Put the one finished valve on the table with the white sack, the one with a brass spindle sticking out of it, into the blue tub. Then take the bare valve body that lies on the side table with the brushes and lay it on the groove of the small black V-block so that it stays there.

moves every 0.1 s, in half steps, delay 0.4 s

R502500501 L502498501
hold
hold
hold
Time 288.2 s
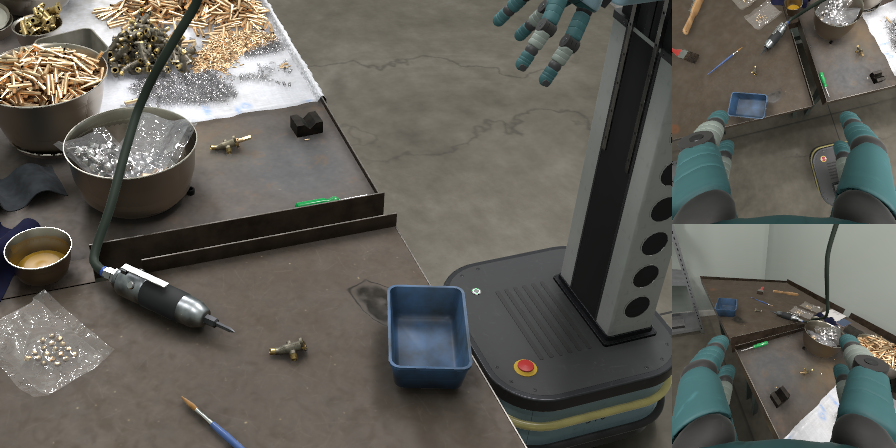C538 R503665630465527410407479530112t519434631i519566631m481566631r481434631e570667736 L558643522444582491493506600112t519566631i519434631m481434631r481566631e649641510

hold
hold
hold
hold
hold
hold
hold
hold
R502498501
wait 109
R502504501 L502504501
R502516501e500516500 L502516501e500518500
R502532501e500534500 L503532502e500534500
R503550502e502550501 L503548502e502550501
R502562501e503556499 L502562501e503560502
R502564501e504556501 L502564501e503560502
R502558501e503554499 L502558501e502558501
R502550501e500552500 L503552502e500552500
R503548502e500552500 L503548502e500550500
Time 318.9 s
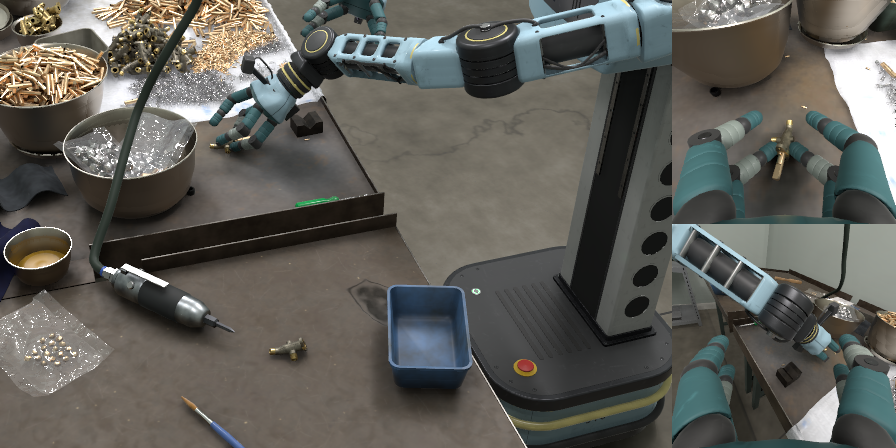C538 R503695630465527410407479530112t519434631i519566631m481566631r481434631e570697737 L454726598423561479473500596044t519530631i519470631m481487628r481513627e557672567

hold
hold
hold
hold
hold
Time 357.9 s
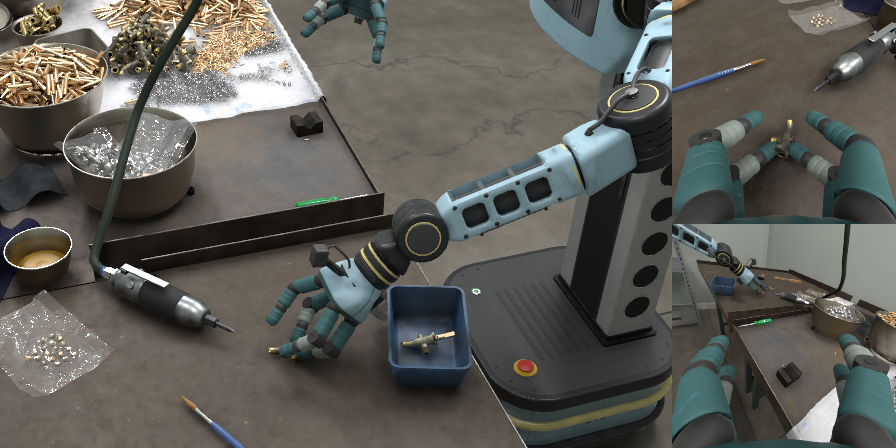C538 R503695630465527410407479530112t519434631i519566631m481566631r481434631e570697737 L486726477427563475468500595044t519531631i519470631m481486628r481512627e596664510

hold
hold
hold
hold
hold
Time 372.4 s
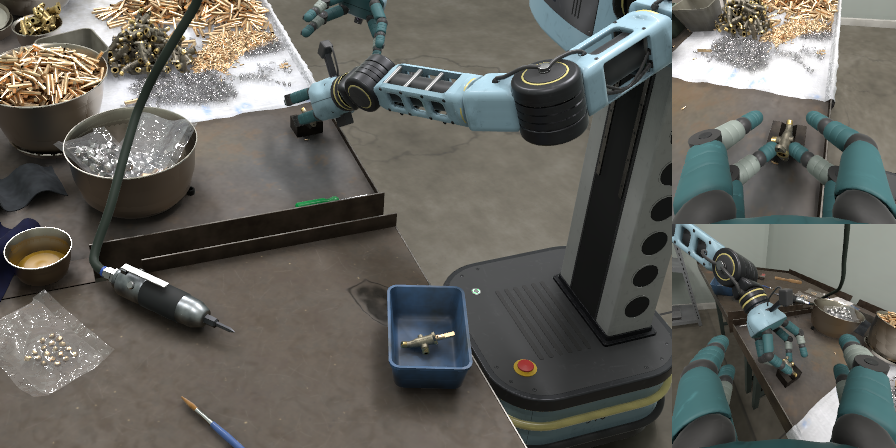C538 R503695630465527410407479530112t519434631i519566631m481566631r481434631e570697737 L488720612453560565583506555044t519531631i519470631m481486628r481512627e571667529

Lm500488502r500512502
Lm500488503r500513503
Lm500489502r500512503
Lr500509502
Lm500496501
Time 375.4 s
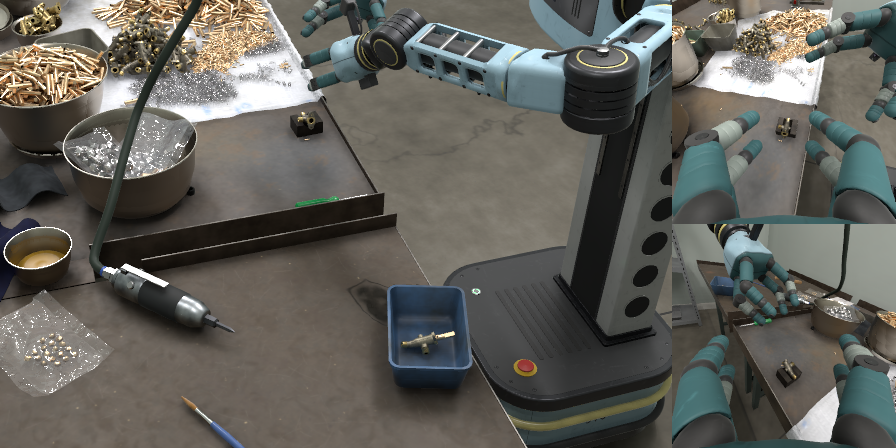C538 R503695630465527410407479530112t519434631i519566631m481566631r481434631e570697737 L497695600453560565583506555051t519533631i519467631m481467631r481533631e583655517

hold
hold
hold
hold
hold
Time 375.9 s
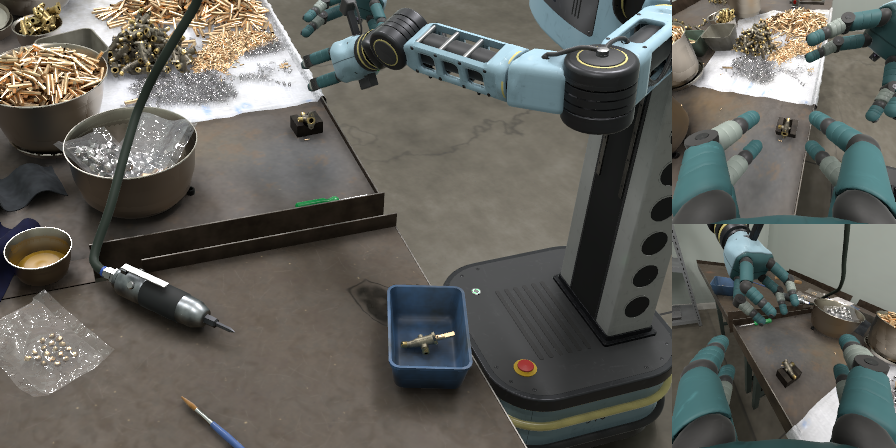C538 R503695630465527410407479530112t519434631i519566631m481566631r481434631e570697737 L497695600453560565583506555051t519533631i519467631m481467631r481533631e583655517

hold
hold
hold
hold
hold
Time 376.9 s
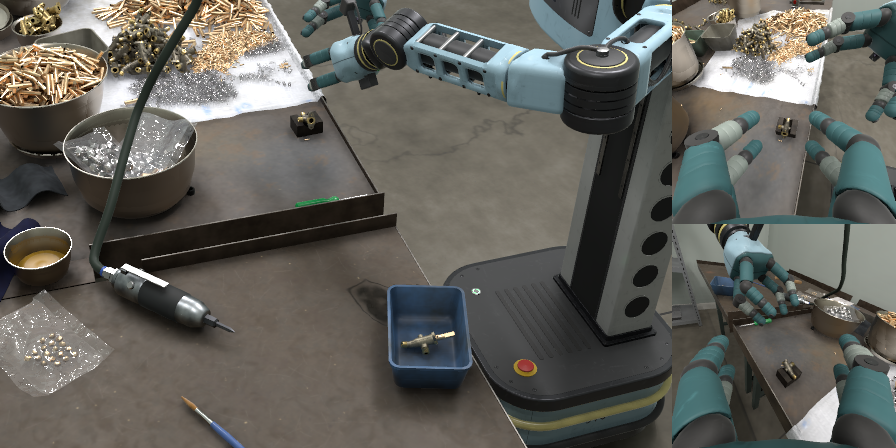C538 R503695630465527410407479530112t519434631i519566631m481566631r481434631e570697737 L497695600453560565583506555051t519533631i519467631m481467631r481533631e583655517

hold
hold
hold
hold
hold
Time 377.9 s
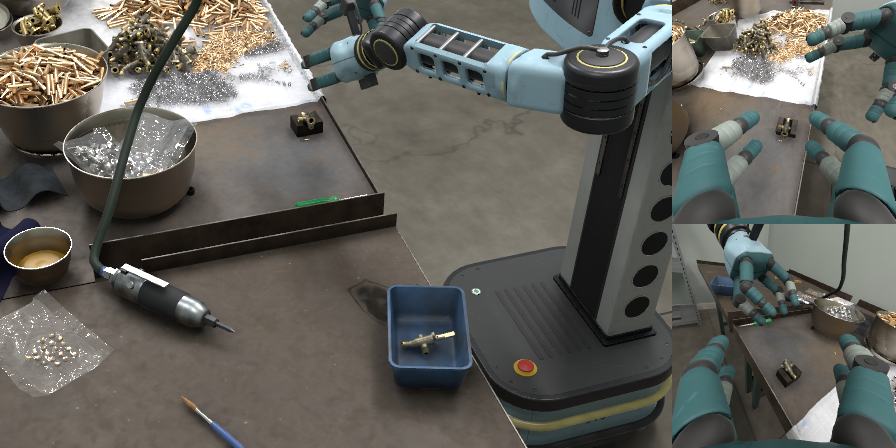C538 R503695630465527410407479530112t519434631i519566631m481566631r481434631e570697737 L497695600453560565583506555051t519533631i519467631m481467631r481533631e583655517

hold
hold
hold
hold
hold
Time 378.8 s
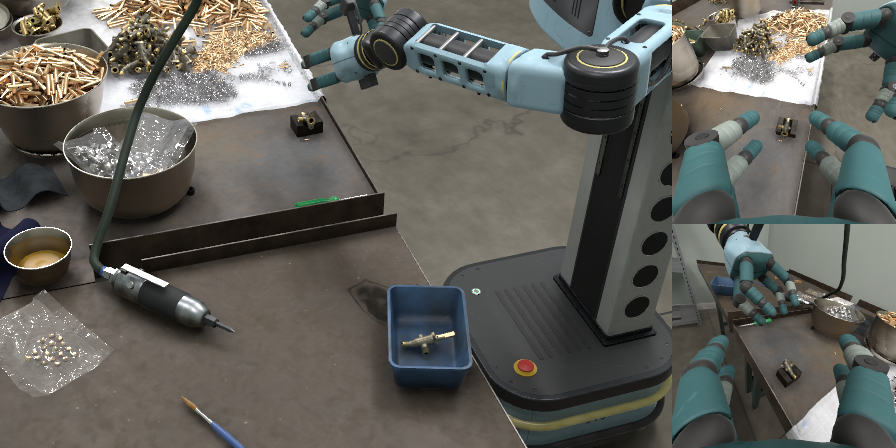C538 R503695630465527410407479530112t519434631i519566631m481566631r481434631e570697737 L497695600453560565583506555051t519533631i519467631m481467631r481533631e583655517

done
